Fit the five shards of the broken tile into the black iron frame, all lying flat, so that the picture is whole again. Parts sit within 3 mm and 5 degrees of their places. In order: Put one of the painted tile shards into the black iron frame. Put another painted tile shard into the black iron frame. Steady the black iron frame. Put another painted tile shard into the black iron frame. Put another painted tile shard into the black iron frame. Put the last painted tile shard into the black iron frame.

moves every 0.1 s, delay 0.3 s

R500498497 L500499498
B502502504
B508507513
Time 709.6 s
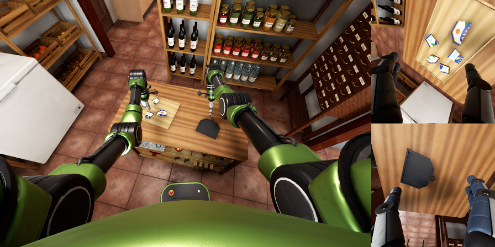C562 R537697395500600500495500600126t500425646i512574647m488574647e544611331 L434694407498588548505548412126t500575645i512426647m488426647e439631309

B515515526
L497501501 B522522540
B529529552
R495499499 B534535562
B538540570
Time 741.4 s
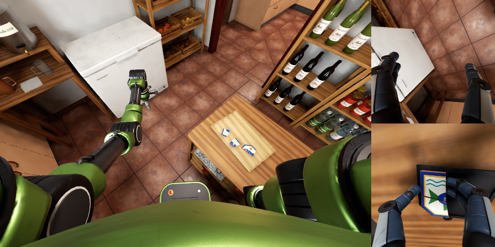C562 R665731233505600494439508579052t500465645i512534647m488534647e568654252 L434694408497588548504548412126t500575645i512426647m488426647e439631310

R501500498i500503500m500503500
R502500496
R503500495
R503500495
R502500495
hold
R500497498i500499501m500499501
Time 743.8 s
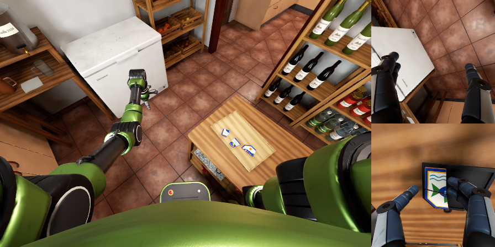C562 R665725232505600494439508579057t500462645i512537647m488536646e567654252 L434693408497588548504548412126t500575645i512426647m488426647e439630310

hold
L500496499
R500498500
hold
hold
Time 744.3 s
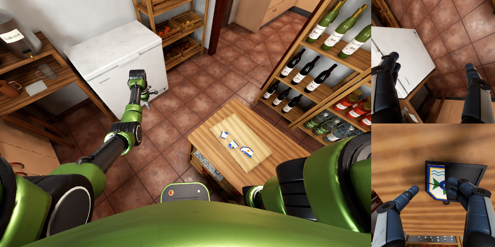C562 R665725232505600494439508579057t500462645i512537647m488536646e567655252 L434694408497588548504548412126t500575645i512426647m488426647e439631310

hold
R491500510500503500500t500498500i500501499m500502500
R481500523501505500500t500490500i500510499m500510500
R469501539501508500500t500488500i500512500m500512500
R462501550502510500500i500510500
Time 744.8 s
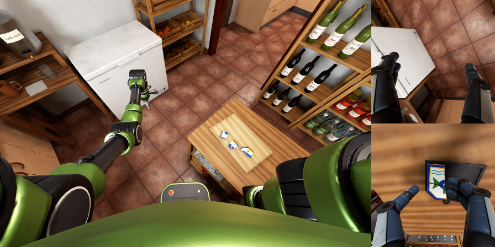C562 R665725233505600494439508579057t500462645i512537647m488536646e567655252 L434694408497588548504548412126t500575645i512426647m488426647e439631310

R456501557502512501500
R453501561502514501500
R452501562502514500500
R452502562501514500500
R452503562501514500500
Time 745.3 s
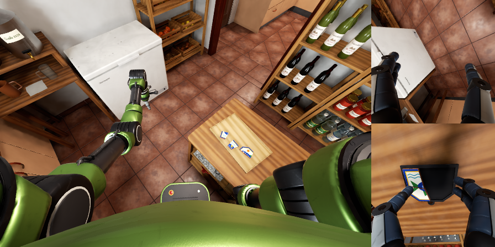C562 R653726249504600495449507586080t500451645i512548647m488548647e559655253 L434694408497588548505548412126t500575645i512426647m488426647e439631310

R452503562502514501500
R452503563502514501500
R452503563502514501500
R452503563502514501500
R452503562503514501500
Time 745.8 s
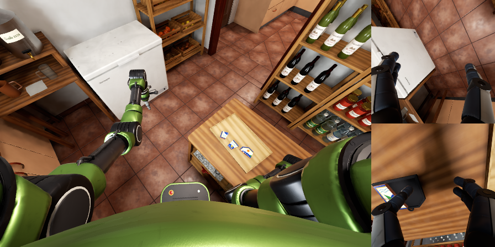C562 R635727273504600495466506594081t500450645i512548647m488548646e552656252 L434694408497588548504548412126t500575645i512426647m488426647e439631310

R452503562504513501500
R452504562505512501500
R453506562507511501500
R453508562509511500500
R453509562510511500500
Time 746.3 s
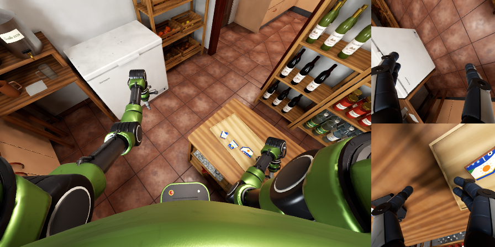C562 R617728298504600497484504599081t500450645i512548647m488548646e554656254 L434694408497588548504548412126t500575645i512426647m488426647e439631310

R453510563510512501500
R452511564508513502500
R453511566506515503500
R452510567502516504500
R452509567498516505500
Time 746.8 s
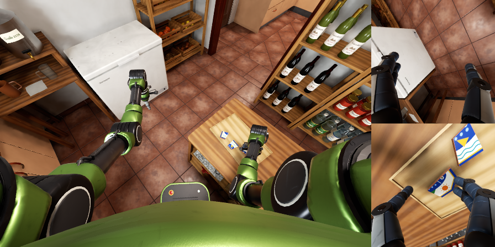C562 R601731319505600506497495600081t500450645i512548647m488548646e557655260 L434694407497588548505548412126t500575645i512426647m488426647e439631310

R452506565495515505500
R454504560494514505500
R461505548494512504500
R471507534496510503500
R482506520498507502500
